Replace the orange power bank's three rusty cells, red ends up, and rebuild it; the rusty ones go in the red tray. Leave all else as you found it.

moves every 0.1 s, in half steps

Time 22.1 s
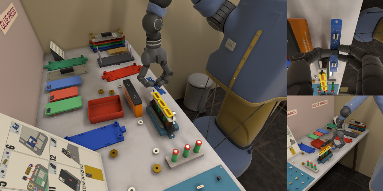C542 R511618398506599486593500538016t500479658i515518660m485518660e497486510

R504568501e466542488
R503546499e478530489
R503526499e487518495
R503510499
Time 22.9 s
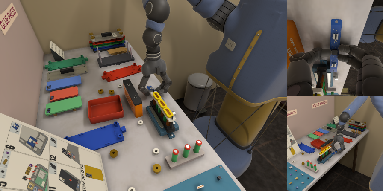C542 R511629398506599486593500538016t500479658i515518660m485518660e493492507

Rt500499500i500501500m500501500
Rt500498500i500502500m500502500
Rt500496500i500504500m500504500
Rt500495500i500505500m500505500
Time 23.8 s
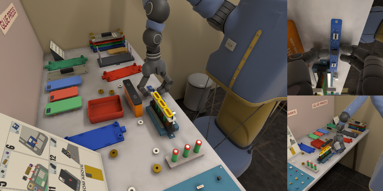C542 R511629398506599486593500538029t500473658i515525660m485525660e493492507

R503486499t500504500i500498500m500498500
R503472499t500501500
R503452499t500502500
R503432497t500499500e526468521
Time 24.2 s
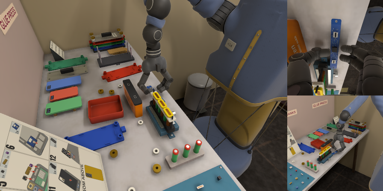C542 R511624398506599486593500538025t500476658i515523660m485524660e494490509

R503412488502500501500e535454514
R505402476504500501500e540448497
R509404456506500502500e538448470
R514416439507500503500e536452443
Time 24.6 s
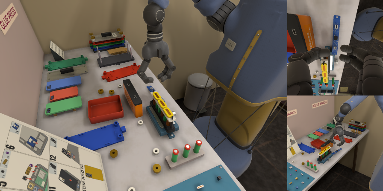C542 R512605394505599488593500538026t500475658i515523660m485523660e503479508

R518436417507500503500e529462417
R521458405507500503500e526474398
R521478399507500503500e521484388
R522490392506500502500e520492381
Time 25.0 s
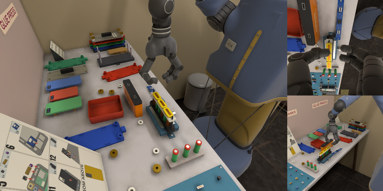C542 R516595375503600493593500538026t500475658i515523660m485523660e509472487

R521502394505500504500e517500382
R521510399505500504500e518508385
R520522413505500504500e516516396
R517530431506500502500e512520412
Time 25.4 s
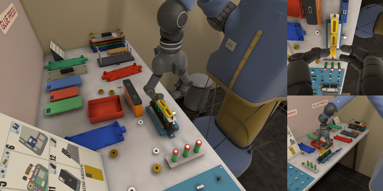C542 R519598355501600498593500537026t500475658i515523660m485523660e514473463

R510530459e504518441
R506524481501500503500e498514467
R501512496
hold
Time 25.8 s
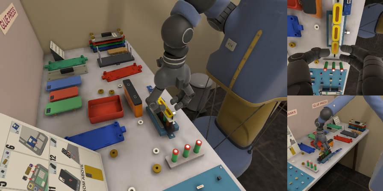C542 R521603349500600500593500537026t500475658i515523660m485523660e515475454

hold
hold
R503510497
R504520500
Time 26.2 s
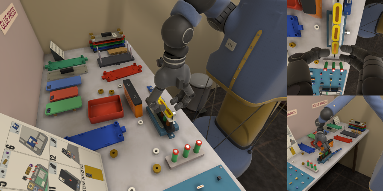C542 R521604349500600500593500537026t500475658i515523660m485523660e514476454

R504526500
R503524499
R503516499
hold
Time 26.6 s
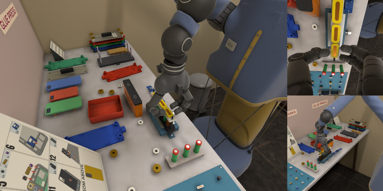C542 R521609349500600500593500537026t500475658i515523660m485523660e512478453

hold
hold
Rt500505500i500496500m500496500
hold
Ri500496500m500496500
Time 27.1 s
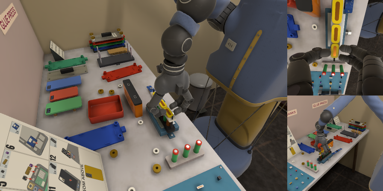C542 R521609349500600500593500537019t500478658i515521660m485521660e512478453

Rt500503500i500496500m500496500
Rt500498500i500501500m500501500
Rt500500499i500500499m500500499
Rt500502499i500498499m500498499
Rt500504499i500497499m500497499
Ri500497500m500497500
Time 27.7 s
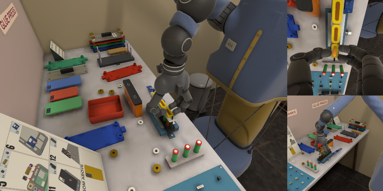C542 R521609349500600500593500537015t500480658i515518659m485518659e512478453

Rt500504499
Ri500497499m500497499
Ri500496499m500496499
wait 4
R503500499501500496500
R501500498503500493500
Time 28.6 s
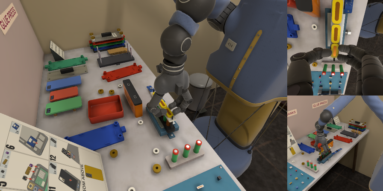C542 R521609349502600500593498538015t500480659i515517660m485517660e512479453

R501500498505500487500
R501500498507500483500
R501498498507500481500
R499498497508500480500
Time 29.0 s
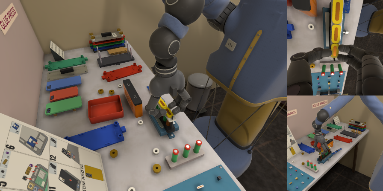C542 R521608349513599505592486537015t500480658i515517660m485517660e509482452

R499498497509500478500
R499498497509500478500
R499498497510500476500e493522475
R497498497509500478500
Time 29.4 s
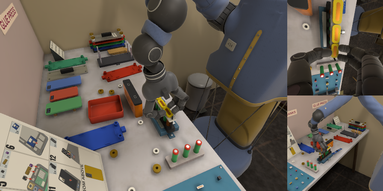C542 R520608349529595511588469536015t500480658i515518660m485518660e507486449

R497498497509500478500
R499498497509500478500
R499498497508500480500
R499496497506500485500
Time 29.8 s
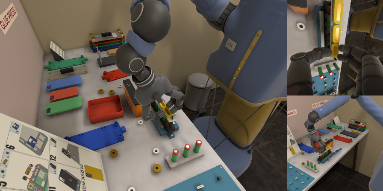C542 R520608349543589517582454533015t500480658i515517660m485517660e506490445

R501494498
R503492499
R503488499499500508500
R504486500494500519500
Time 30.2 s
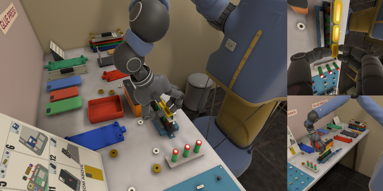C542 R519606349541590517583455533015t500480659i515517660m485517660e506490444

R506486500492500520500
hold
hold
R501498498
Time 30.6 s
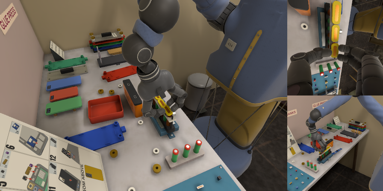C542 R520605349535593514586463535015t500480659i515517660m485517660e507487447

hold
hold
hold
hold
R501488498
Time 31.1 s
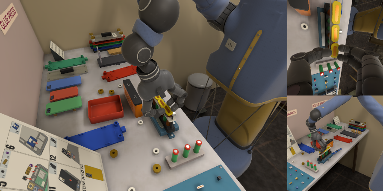C542 R520605349535593514586463535015t500480659i515517660m485517660e507487447

R500474496499500502500
R489460480497500507500
R472454463497500514500
R454462443495500517500
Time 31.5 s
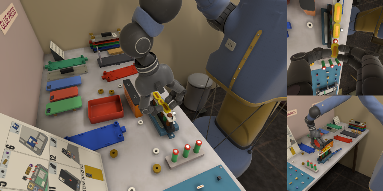C542 R516598345531594512588467535015t500480659i515517660m485517660e512483445

R439474426493500519500
R432490421493500519500
R431504420493500519500
R434524424492500520500
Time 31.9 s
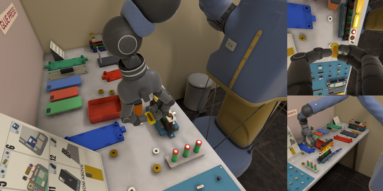C542 R502596329519598508591479536015t500480659i515517660m485517660e520483432

R443548432492500520500
R454574447492500520500e494546455
R468592461492500520500
R481600477493500519500
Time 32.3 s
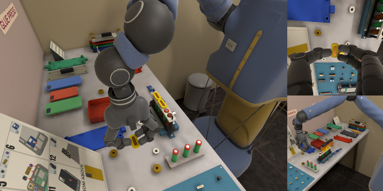C542 R492610318506600503593493537015t500480659i515517660m485517660e520491422

R492598488492500514500e456560491
R500588496e449566497
R502570501e459556494
R502546501e477538493
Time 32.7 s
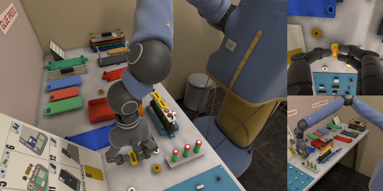C542 R490628316501600500593499537015t500480659i515517660m485517660e512502421

R504526501
R504510501
R502502501
hold
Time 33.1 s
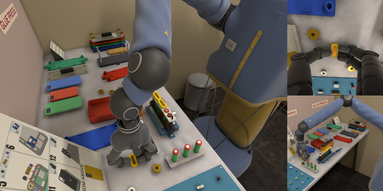C542 R490631316500600500593500537015t500479659i515517660m485517660e511504421

hold
R503500499t500502499i500498499m500498499
Rt500499500i500499500m500499500
Rt500498500i500502500m500502500
R502498501t500497500i500503500m500503500
Rt500496500i500505500m500505500
Ri500505500m500505500
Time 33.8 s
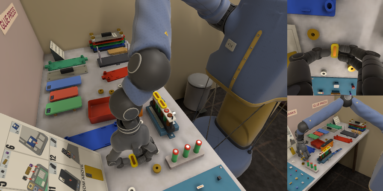C542 R490631316500600500593500537021t500476659i515520660m485520660e511504421

hold
hold
hold
hold
R502486501
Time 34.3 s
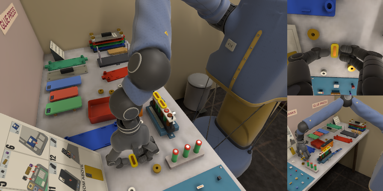C542 R490631316500600500593500537026t500475659i515523660m485523660e511504421

R502470501
R502446501
R504428501
R508408507
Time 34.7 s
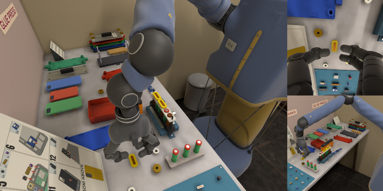C542 R490619316500600499593500537026t500475659i515523660m485523660e513499422

R514398519
R523398535
R533410552e518438552
R543430569e507440568
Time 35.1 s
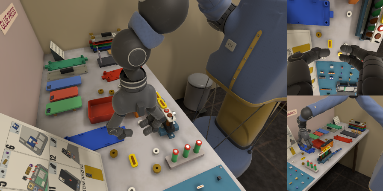C542 R495600324500600499593501537026t500475659i515523660m485523660e518486432

R551452583
R554476591
R556492596
R559504595
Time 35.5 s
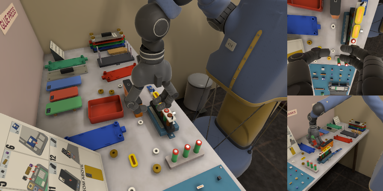C542 R506595343499600499593501537026t500475659i515523660m485523660e515477450

R558512592e480488576
R552522581
R541530564
R526532538
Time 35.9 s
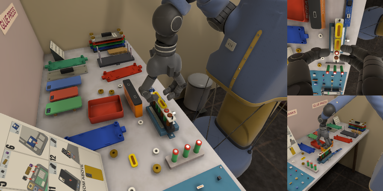C542 R515600359499600499593501537026t500475659i515523660m485523660e511475465

R515528517
R507516505
hold
R503498499
hold
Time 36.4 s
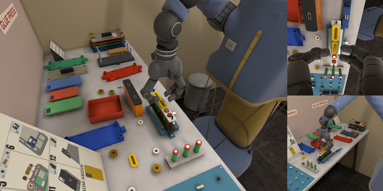C542 R516603360500600500593500537026t500475659i515523660m485523660e509477466

hold
R503510499
R503522499
R503526499
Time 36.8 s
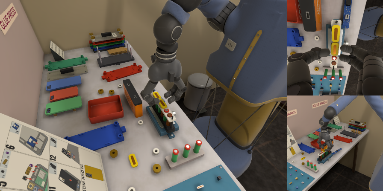C542 R516606360500600500593500537026t500475659i515523660m485523660e508478465

R503522499
R504512500
R504504500
hold
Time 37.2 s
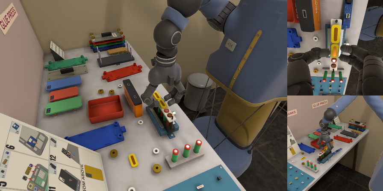C542 R516609360500600500593500537026t500475659i515523660m485523660e506480464

hold
Rt500507500i500495500m500495500
hold
Ri500495500m500495500
Rt500499499i500501500m500501500
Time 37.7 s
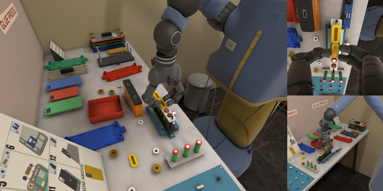C542 R516609360500600500593500537016t500480659i515519660m485519660e506480464

Rt500501498i500500499m500500499
Ri500499499m500499499
Rt500502499i500498499
Rt500502499m500498500
Rt500503499i500498500
hold
Rm500498500
hold
R503498499503500497500t500504499
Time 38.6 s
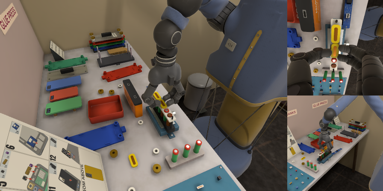C542 R516609360500600500593500537015t500480658i515518659m485518660e506480464

R501498498503500493500i500498499m500498499
R501500498505500487500e492510493
R501500498507500483500t500504498i500497499m500497499
R501498498507500481500t500504498m500496498
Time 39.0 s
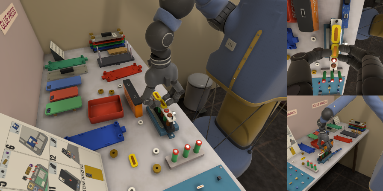C542 R516609360510599504592489537015t500480658i515518660m485518660e506481463

R499498497508500480500
R499498497509500478500
R499498497509500478500
R499498497509500478500
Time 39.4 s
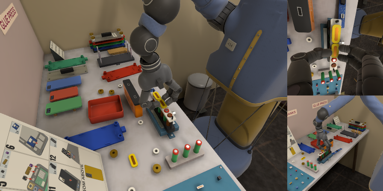C542 R516608360525596510589473536015t500480658i515518660m485518660e503486460

R499498497509500478500
R497498497509500478500
R497498497511500478500
R499496497509500482500
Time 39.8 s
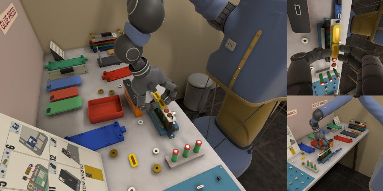C542 R515608360540590516584457534015t500480658i515518660m485518660e501490456

R499496497506500485500
R501494498
R503494499
R504488500496500509500
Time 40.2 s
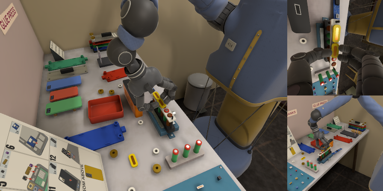C542 R515607360544588518582452533015t500480658i515518660m485518660e501491453

R506484500493500519500
R506484500492500520500
hold
hold
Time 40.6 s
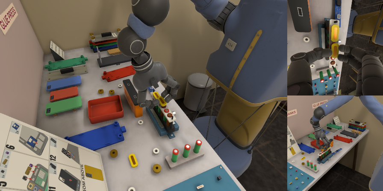C542 R515605360535593514586463535015t500480658i515518660m485518660e502488458

hold
hold
R504484500499498502500
R510470497499498504500
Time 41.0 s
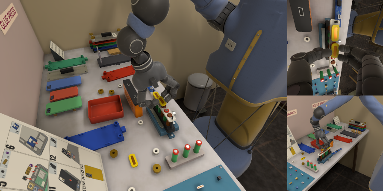C542 R515604360534593514586463535015t500480658i515518660m485518660e502487458

R528454483496494509500
R549452468494488515500e543458485
R573460452491486518500e548460472
R591478440490484520500
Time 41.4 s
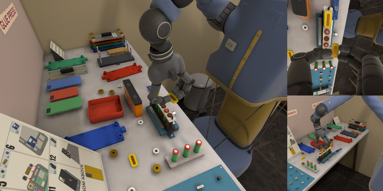C542 R526596352523597511586474544015t500480658i515518660m485518660e510479455

R594508437488484519500
R588536443488486519500
R570568455488486519500
R554592468488486519500e507526445
